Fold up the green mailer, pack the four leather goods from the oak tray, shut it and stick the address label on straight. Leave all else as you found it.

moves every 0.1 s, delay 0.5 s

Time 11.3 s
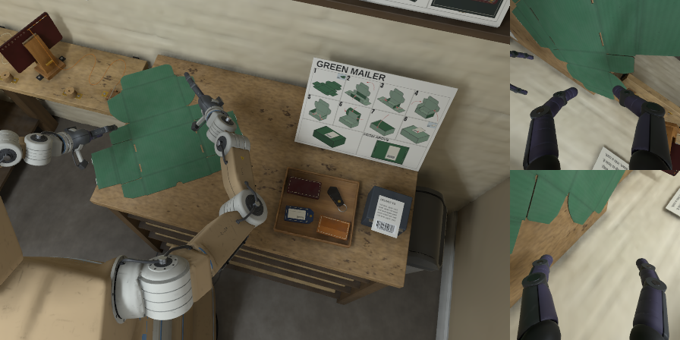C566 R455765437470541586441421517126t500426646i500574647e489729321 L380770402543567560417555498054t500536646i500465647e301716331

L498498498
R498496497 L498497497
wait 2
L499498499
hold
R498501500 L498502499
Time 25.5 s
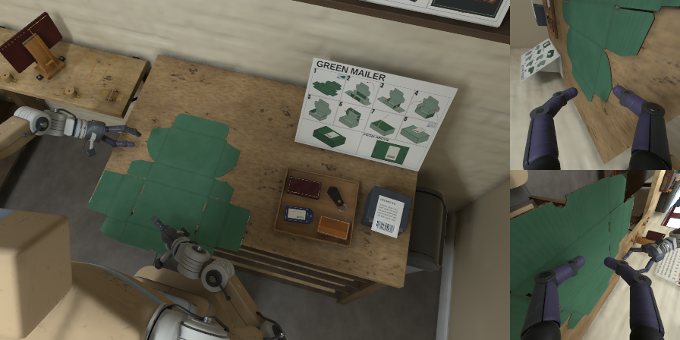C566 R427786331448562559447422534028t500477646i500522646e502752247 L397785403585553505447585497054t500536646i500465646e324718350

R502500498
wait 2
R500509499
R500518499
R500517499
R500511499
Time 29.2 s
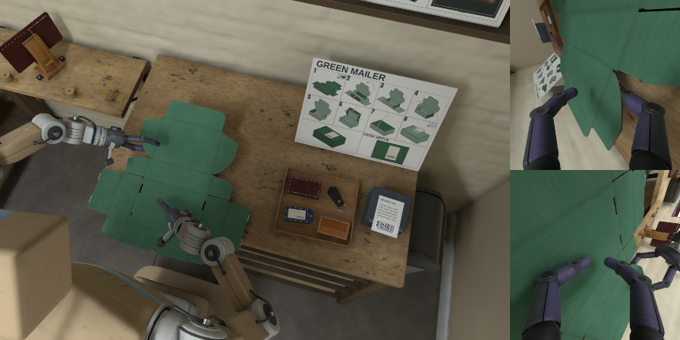C566 R427793346449564557451424542020t500485643i500522646e497753260 L414781393586551503451582528055t500537647i500465646e322719349

Rt500477506 L502498480515512499500t500494500
Rt500477506 L502499480515513499500t500493500
Rt500477505 L502500481515513499500
Rt500477504 L502501481515513498500t500492499
Rt500477504 L502501482515512498500t500491499
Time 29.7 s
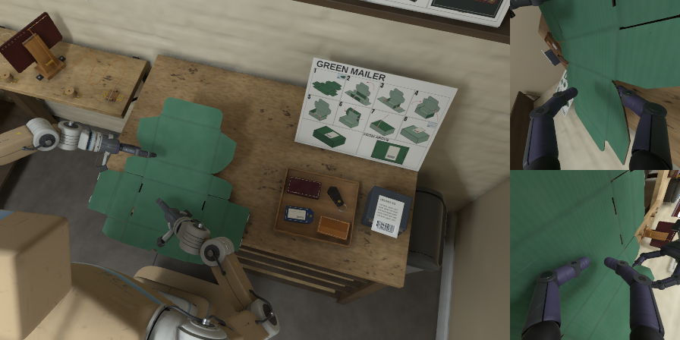C566 R427793346449564557451424542021t500484643i500522646e497753260 L413779385587550499460572556057t500539646i500465646e316717348

Rt500477504 L501503483515512499500
L501505484516512499500
Rt500478503 L500506485516512499500
Rt500478503 L499507486516512499500
L499507487515511500500
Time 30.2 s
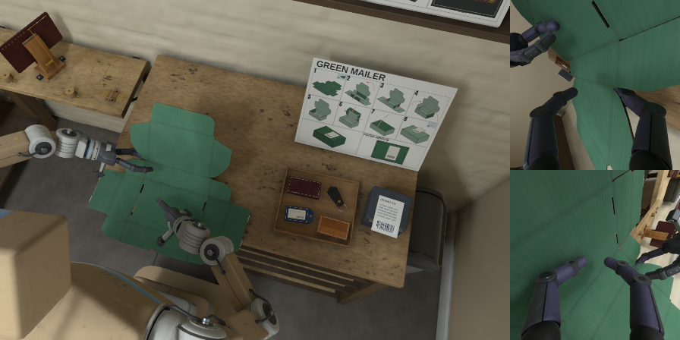C566 R427793347449564558451424542026t500479646i500522646e496753260 L412780376587548493478552583055t500537646i500465646e313717348

L499508488515511500500t500496500
Rt500479503 L499508490515511499500
L499508491516511498500t500497500
L499508493516511498500
L499507495516511498500
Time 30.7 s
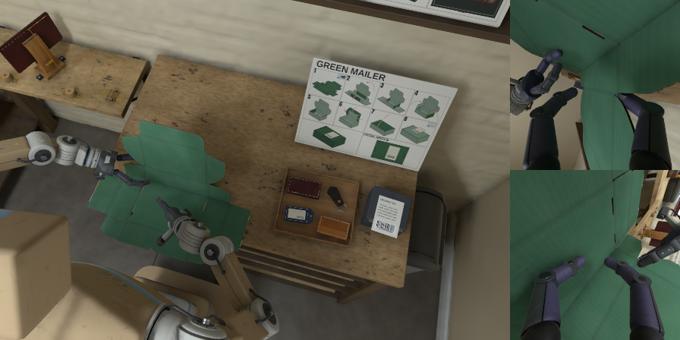C566 R427793347449564558451424542027t500478646i500522646e496753260 L412783370587549489496528596052t500534646i500465646e313716348

Rt500480502 L499507496517511498500
L499506496517510498500t500496499
L499507496517510498500
L499507496516510499500
Rt500481503 L499507496516510499500
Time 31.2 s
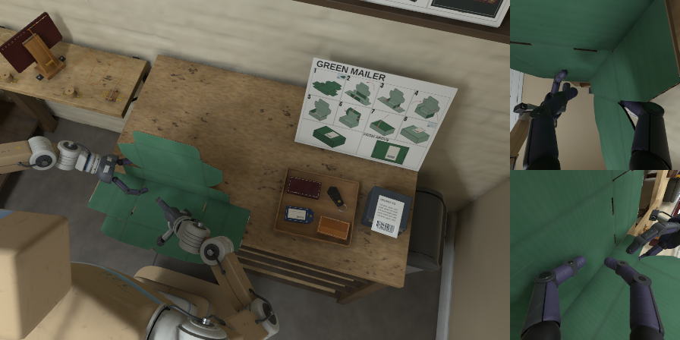C566 R427793347449564558451424542027t500478646i500522646e496753260 L411787367586549487517497599054t500536646i500465646e314717348

L500507496512508499500
L501508496508506499500
Rt500482503 L501511497
L500511497t500494499
L500508497
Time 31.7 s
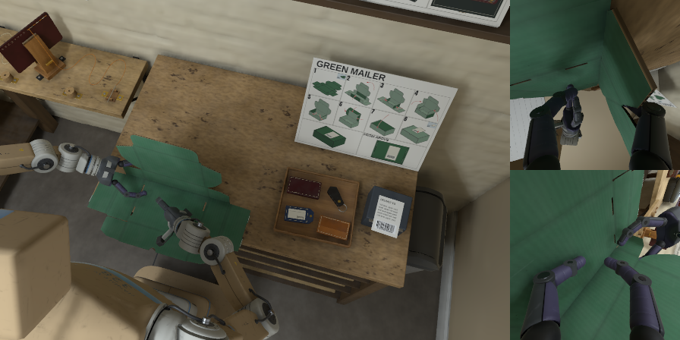C566 R427793347449564558451424542028t500478645i500522646e496753260 L410790367586550486532470590054t500536646i500465646e315717348

hold
Li500498501
Lt500492499
R501504496t500483503 Li500497501
R499496490499500500500t500483504
